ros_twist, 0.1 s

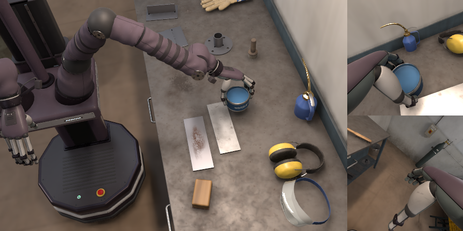R 483 75 1184, 0 0 -100, 100 0 0, 114, tips 15 -24 137, 21 109 141, 4 109 141, -13 110 136, -28 111 118. L 310 782 964, 30 8 -95, 7 -100 -6, 82, tips 15 3 140, 21 -94 141, 4 -95 140, -13 -90 136, -28 -94 121. Camera 1244 515 2213, -59 1 -81, 17 98 -11

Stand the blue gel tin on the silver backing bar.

right_twist: {linear: {x: 0.000, y: 0.000, z: 0.000}, angular: {x: 0.00, y: 0.00, z: 0.00}}
right_gripper: {position: 0.114}
right_thumb: {thumb_x: 0.000, thumb_y: 0.000, thumb_z: 0.000}
right_index: {index_x: 0.000, index_y: 0.000, index_z: 0.000}
right_middle: {middle_x: 0.000, middle_y: 0.000, middle_z: 0.000}
right_ring: {ring_x: 0.000, ring_y: 0.000, ring_z: 0.000}
right_little: {little_x: 0.000, little_y: 0.000, little_z: 0.000}
left_twist: {linear: {x: 0.114, y: -0.149, z: -0.015}, angular: {x: 0.01, y: -0.07, z: -0.59}}
left_gripper: {position: 0.067}
left_thumb: {thumb_x: 0.000, thumb_y: 0.000, thumb_z: 0.000}
left_index: {index_x: 0.000, index_y: 0.000, index_z: 0.000}
left_middle: {middle_x: 0.000, middle_y: 0.000, middle_z: 0.000}
left_ring: {ring_x: 0.000, ring_y: 0.000, ring_z: 0.000}
left_little: {little_x: 0.000, little_y: 0.000, little_z: 0.000}
